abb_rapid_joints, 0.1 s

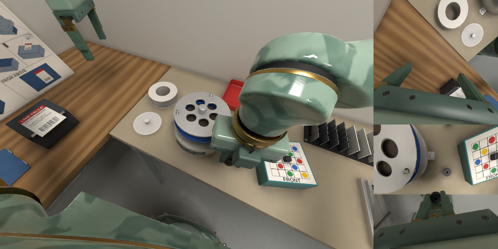R joints 123 20 -94 131 -106 96 76, 341 -40 105, 0 1 -100, 7 -100 -1, 23. L joints 124 63 -87 90 152 -140 13, 527 403 206, 0 0 -100, -94 -35 0, 110. Torso joints 187. Base. Head 17 56. Camera 205 21 407, 54 17 -83, 30 -95 0
T_ROB_R: MoveAbsJ [123.2,20.0,-94.1,130.8,-105.7,96.2,76.1], vmax, fine, tool0;
T_ROB_R: g_MoveTo 23.1;
T_ROB_L: MoveAbsJ [123.6,63.4,-86.6,90.4,152.3,-139.7,12.9], vmax, fine, tool0;
T_ROB_L: g_MoveTo 110.0;
Set_torso [187.1];
Set_base [0.0,0.0,0.0];
Set_head [17.3,55.7];

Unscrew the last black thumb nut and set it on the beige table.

T_ROB_R: MoveAbsJ [117.7,19.6,-99.7,132.7,-113.8,93.5,88.4], vmax, fine, tool0;
T_ROB_R: g_MoveTo 9.1;
Set_base [0.0,0.1,0.0];
